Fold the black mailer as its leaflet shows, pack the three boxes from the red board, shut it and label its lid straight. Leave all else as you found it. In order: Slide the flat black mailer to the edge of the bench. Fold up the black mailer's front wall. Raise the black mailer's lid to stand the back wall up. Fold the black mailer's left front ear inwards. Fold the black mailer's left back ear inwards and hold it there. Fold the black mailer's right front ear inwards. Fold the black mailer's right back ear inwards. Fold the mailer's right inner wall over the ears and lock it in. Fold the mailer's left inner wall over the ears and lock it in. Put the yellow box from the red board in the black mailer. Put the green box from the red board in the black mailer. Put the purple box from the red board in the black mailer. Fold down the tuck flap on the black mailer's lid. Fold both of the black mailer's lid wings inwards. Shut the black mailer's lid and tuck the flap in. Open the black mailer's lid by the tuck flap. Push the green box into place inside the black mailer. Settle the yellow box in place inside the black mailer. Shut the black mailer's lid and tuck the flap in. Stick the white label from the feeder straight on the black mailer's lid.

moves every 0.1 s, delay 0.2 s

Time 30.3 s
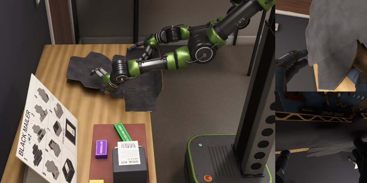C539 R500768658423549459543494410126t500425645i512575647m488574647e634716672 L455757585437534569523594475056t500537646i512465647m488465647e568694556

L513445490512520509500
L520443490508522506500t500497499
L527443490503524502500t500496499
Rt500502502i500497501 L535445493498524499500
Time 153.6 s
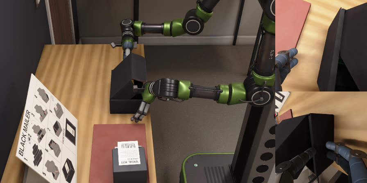C539 R491754606499569428494572569021t500480646i512518647m488518647e572707638 L500763541444583503480484597099t500559646i512443647m488443647e620717518

Rt500509497 L514497499509479493500t500503499i500497499m500498499
L514497499510479492500t500507499i500493499m500493499
L514497500512478490500t500503500i500498500m500498500
L514499502514478489500t500506500i500493500m500493500
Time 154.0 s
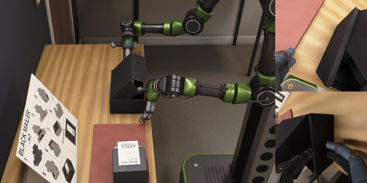C539 R491754606499569428494572569020t500481646i512518647m488518647e571707638 L505762541449586498459478589109t500564645i512437647m488438647e626716517

L514502505515478488500
L511507509519478489500t500503500
L508514513523478489500
L504517514523482491500
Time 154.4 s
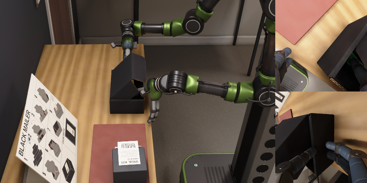C539 R491754606499569428494572569020t500481645i512518647m488518647e571707638 L509762541460592500438473573123t500570645i512430647m488431647e628716516

L501518511517488494500
L499515507511494497500
L499513503
L500510501
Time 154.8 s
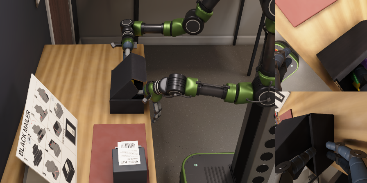C539 R491754606499569428494572569020t500481645i512518647m488518647e571707638 L511767545468594513423466554124t500571645i512430647m488430647e628716516

hold
hold
hold
hold
